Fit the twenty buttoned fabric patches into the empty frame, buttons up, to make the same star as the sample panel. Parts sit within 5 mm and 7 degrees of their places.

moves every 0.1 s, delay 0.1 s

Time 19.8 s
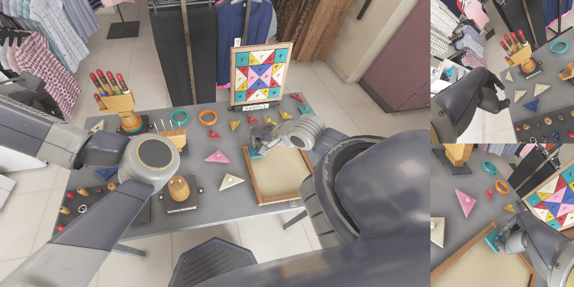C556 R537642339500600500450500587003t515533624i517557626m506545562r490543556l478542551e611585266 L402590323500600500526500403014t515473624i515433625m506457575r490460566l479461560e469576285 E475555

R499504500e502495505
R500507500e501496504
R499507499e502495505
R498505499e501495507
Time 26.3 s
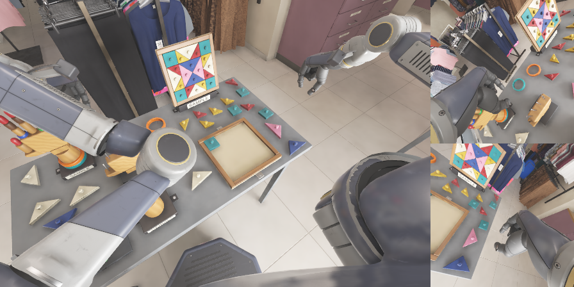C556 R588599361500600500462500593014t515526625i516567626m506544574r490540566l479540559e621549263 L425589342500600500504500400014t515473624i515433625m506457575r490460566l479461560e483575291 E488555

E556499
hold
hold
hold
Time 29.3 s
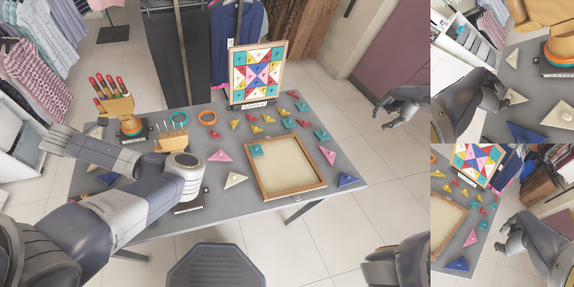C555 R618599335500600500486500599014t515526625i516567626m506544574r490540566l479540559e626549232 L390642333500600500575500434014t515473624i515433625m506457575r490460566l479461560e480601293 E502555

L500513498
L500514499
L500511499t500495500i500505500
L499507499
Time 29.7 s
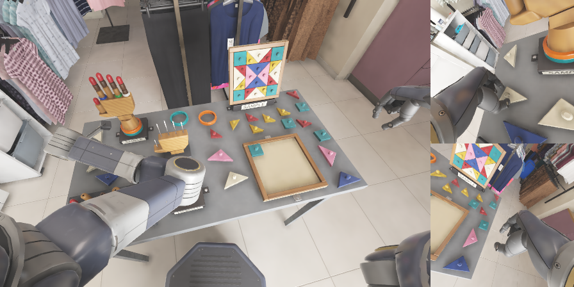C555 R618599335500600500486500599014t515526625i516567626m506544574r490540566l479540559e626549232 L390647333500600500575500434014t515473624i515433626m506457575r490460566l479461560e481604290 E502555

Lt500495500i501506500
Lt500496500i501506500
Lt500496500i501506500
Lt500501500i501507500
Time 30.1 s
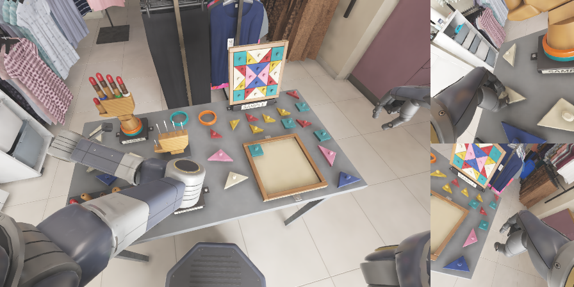C555 R618599335500600500486500599014t515526625i516567626m506544574r490540566l479540559e626549232 L390648333500600500575500434006t515468625i516439626m506457574r490460566l479461560e480604290 E502555

Li501507500
Lt500498499
L500502499t500493498i501506497m500500499r500500499l500500499
L500500499t500489497i501510495m500500497r500500497l501500497
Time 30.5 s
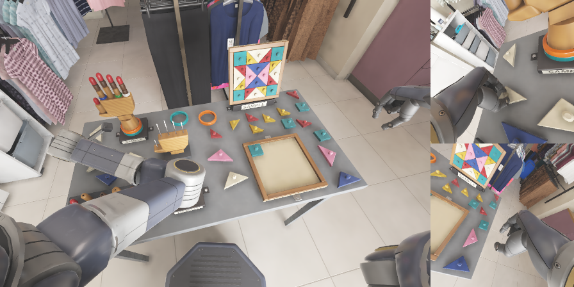C555 R618599335500600500486500599014t515526625i516567626m506544574r490540566l479540559e626549232 L390648333500600500575500434004t515469624i516443627m506457574r490460566l479461560e480604290 E502555

L500492499t501486496i502513494
L501481499t501487497m500500497r500500497
L508472497i502512496m500500497r500500497l501500497e509487506
L518468496500502500500m500500497e516486501
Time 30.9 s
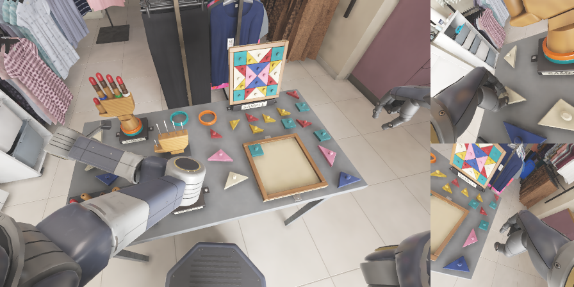C555 R618599335500600500486500599014t515526625i516567626m506544574r490540566l479540559e627549232 L391643333500600500575500434003t515468624i516444625m506457571r490460563l479461557e482601292 E502555

L532473494500504500500m500500497r500500497e525490489
L544480492500505500500m500500497r500500497l500500498e534493477
L549485492500506500500e536494469
L550488492500507499500m500500497r500499497l500499498e534495465
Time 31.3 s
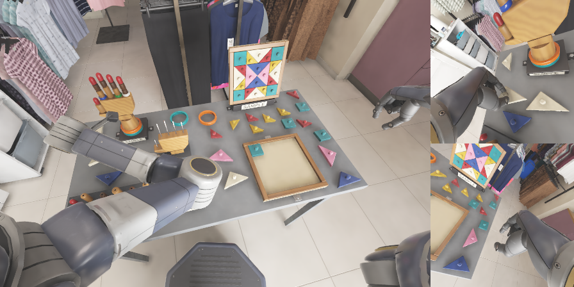C555 R618599335500600500486500599014t515526625i516567626m506544574r490540566l479540559e626549232 L407631330499600501571501429003t515467624i516443626m506456567r490460560l479461554e496597283 E502555

L550489492499509499500e530495463
L550489492499511500500i502512496m500500497l500499498e527494460
L551490493500513499500e524494459
L551491493500515499500m500499498r499499499l500499499e519495459
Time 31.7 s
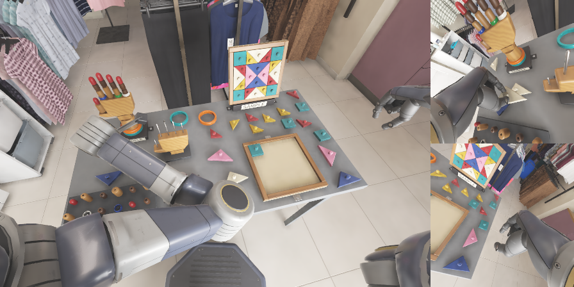C555 R618599335500600500486500599014t515526625i516567626m506544574r490540566l479540559e626549232 L430627327499600500559501419003t515467624i516443626m506456564r490459557l479460552e508596264 E502555

L550491493500517500500e515496458
L551491494500518499500
L551494496499520499500r500498499l500499500
L551496497499522500500
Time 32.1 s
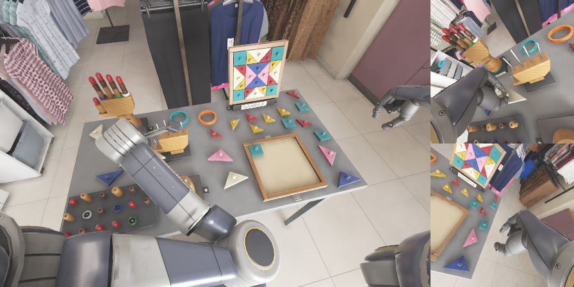C555 R618599335500600500486500599014t515526625i516567626m506544574r490540566l479540559e626549232 L453623325500600500536500407003t515467624i516443626m506455563r490458557l478459551e513594247 E502555

L552499499500524500500e501499472
L552501501500525499500
L552503502500525499500
L551505502500525499500
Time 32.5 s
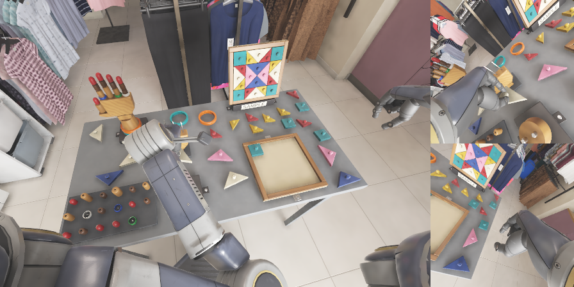C555 R618599336500600500486500599014t515526625i516567626m506544574r490540566l479540559e626549232 L476623325500600500500500400003t515467624i516443626m506455563r490457556l478458551e512595236 E502555

L551506502500526499500e498502493
L551507502500526499500e499501496
L552509501500526499500e498503499
L551510500500526499500e498504501
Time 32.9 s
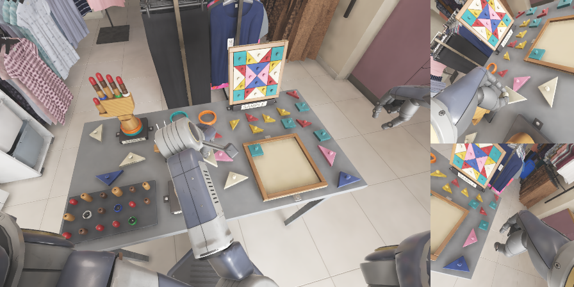C555 R618599336500600500486500599014t515526625i516567626m506544574r490540566l479540559e626549232 L500626326500600500461500408003t515467624i516443626m506455563r490457556l478458551e511596234 E502555

L550510500500525500500e499503504
L550511500500524500500e500502506
L550512499500524499500e500502508
L549512498500523499500e501500510
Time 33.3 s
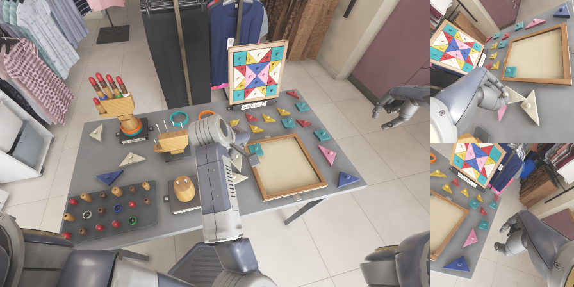C555 R618599336500600500486500599014t515526625i516567626m506544574r490540566l479540559e626549232 L523631326499600499429499429003t515467624i516443626m506455563r490457556l478458551e511597237 E502555

L546514498500521499500e501499512
L539516499501519499500e500500513
L522518500501512499500
L507517500
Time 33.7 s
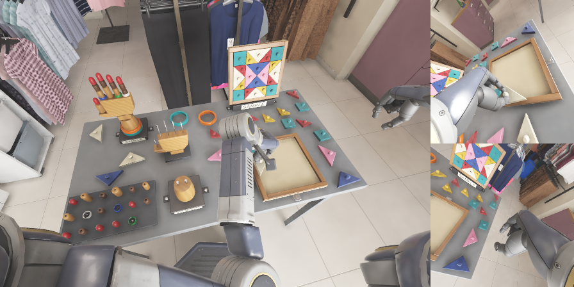C555 R618599335500600500486500599014t515526625i516567626m506544574r490540566l479540559e626549232 L542638325499600500411499455003t515467624i516443626m506455563r490457556l478458551e510598241 E502555

L500510499500501499500
L498503499
hold
hold
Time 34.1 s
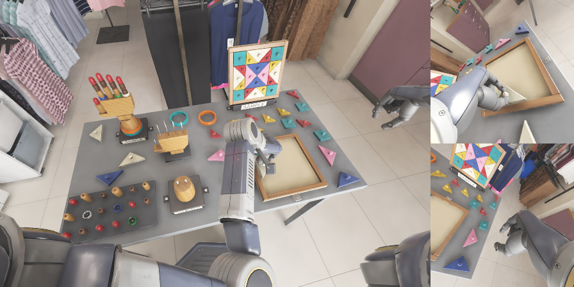C555 R618599335500600500486500599014t515526625i516567626m506544574r490540566l479540559e626549232 L542642325500600500410500457003t515467624i516443626m506455563r490457556l478458551e510599242 E502555

hold
hold
L499500499500499500500
L500501500
L500504500
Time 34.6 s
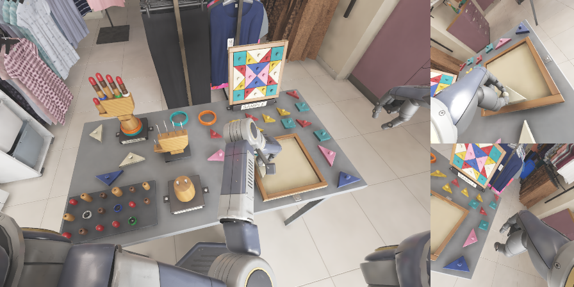C555 R618599335500600500486500599014t515526625i516567626m506544574r490540566l479540559e626549232 L543642325500600500410500456003t515467624i516443626m506455563r490457556l478458551e510599241 E502555

L499507499
L498507499
L498505499
L498503499
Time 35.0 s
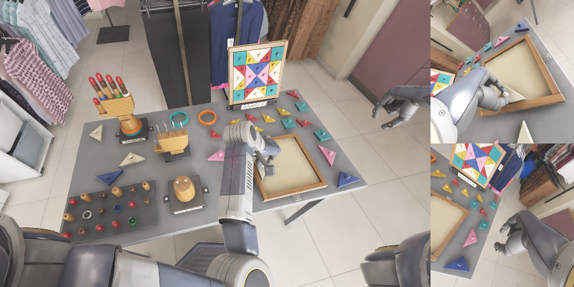C555 R618599335500600500486500599014t515526625i516567626m506544574r490540566l479540559e626549232 L542645325500600500410500456003t515467624i516443626m506455563r490457556l478458551e509600241 E502555

L498501499t501491497i501508497
L498500499t500497499i500503499
Lt500501500i500499500
L499500499t500502500i500498500
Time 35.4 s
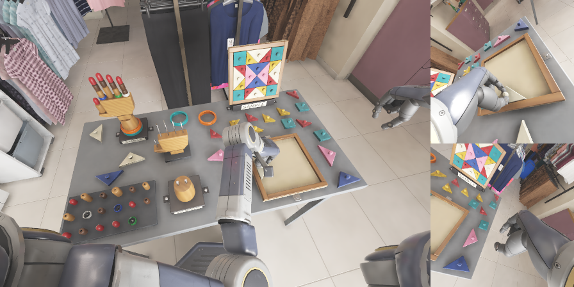C555 R618599335500600500486500599014t515526625i516567626m506544574r490540566l479540559e626549232 L542646325500600500410500456004t515468624i516442626m506455563r490457556l478458551e508601241 E502555

Lt500503500i500497500
Lt500504500i499496500
Lt500506500i499491499m500500502r500502503l501502502
Lt501502500i499490499m500501507r500501503l500501502
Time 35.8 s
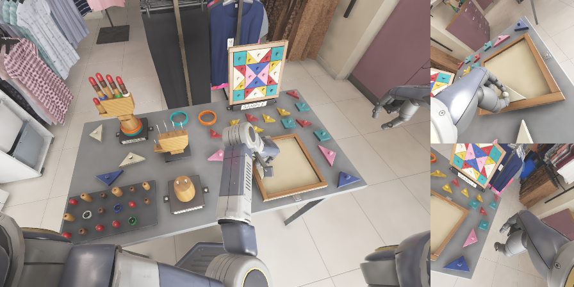C555 R618599336500600500486500599014t515526625i516567626m506544574r490540566l479540559e626549232 L542646325500600500410500456011t515472624i515439626m507455563r490457557l478459551e508601241 E502555

Li499491499m500501505r500502506l501502505
L499498500t501500500i500497500m500503505r500501503l500501504
L499489500t500501500i500501501m500501504r500500502
L496479499r500500502l500500502e506491500
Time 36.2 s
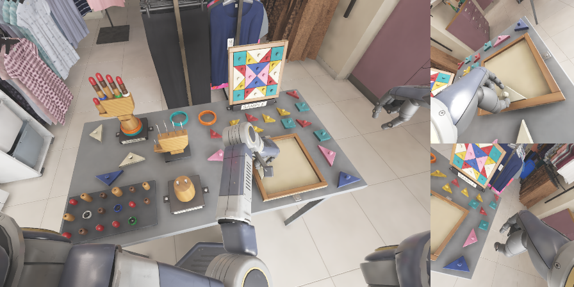C555 R618599335500600500486500599014t515526625i516567626m506544574r490540566l479540559e626549232 L542644325500600500410500456014t515473624i515431625m507458570r490459561l478461556e509600241 E502555

L484475498i500502500m500500502e506492501
L470475498m500499502r500500502l501500502e503496503
L457479498r500500502e500500506
L450484497r500500502l500500502e498502508
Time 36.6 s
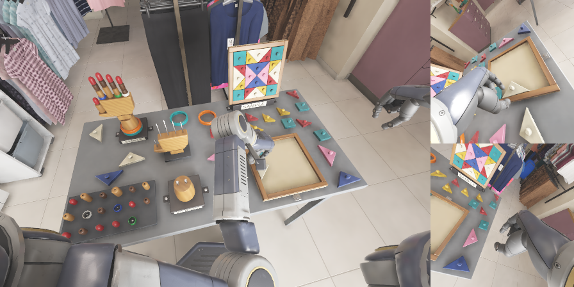C555 R618599335500600500486500599014t515526625i516567626m506544574r490540566l479540559e626549232 L530634325500600500410500455014t515474624i515433625m507457573r490459564l479461558e510598242 E502555

L447488497500498500500m499499501l500500501e497504510
L446489497500496500500r500501501e497504513
L446489497500494500500r500501501e497503515
L447489497499492500500e497502517
